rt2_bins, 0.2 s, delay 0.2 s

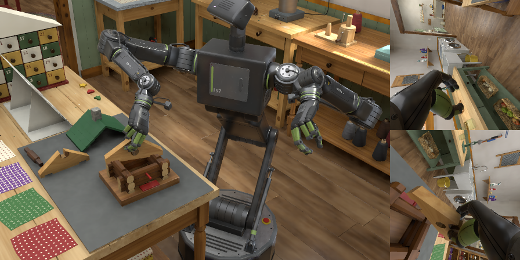R 542 -202 212, 44 -46 -77, 72 69 0, 20, tips 15 29 124, 24 64 125, 6 64 125, -10 43 55, -22 42 50. L 444 395 310, 35 61 -71, -86 50 0, 35, tips 15 -22 124, 24 -72 126, 6 -72 125, -10 -40 66, -21 -39 59. Base. Camera 1560 492 1049, -77 -34 -54, -40 92 0

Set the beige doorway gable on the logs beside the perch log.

0 125 134 125 128 128 141 241 128 128 128 128 128 128 128 128 128 128 128 128 128 128 128 128 128 128 128 128 128 162 128 128 128 128 128 128 128 128 128 128 128 128 128 128 128 128 128 128
